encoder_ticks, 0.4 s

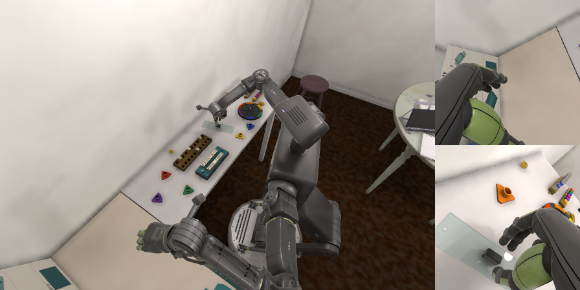R joints 107 48 -121 102 -108 97 -42, 475 -346 65, 0 0 -100, 8 -100 0, 30, tips 15 24 125, 24 69 125, 6 69 126, -10 40 66, -22 39 60. L joints 29 109 7 94 109 -87 6, 349 491 380, 0 0 -100, -100 0 0, 96, tips 15 12 123, 21 -106 124, 4 -106 125, -13 -107 122, -28 -104 102. Torso joints 345. Base. Camera 131 643 1087, 21 -60 -77, -94 -33 0
3264,2591,670,3214,823,3156,1574,30,15,24,125,24,69,125,6,69,126,-10,40,66,-22,39,60,2381,3291,2124,3120,3287,1056,2118,96,15,12,123,21,-106,124,4,-106,125,-13,-107,122,-28,-104,102,345,0,0,2048

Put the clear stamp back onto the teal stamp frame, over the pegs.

3251,2597,665,3192,817,3147,1577,30,15,24,125,24,70,125,6,69,126,-10,40,65,-21,39,59,2381,3291,2124,3120,3287,1056,2118,96,15,12,123,21,-106,124,4,-106,125,-13,-107,122,-28,-104,102,345,0,0,2048
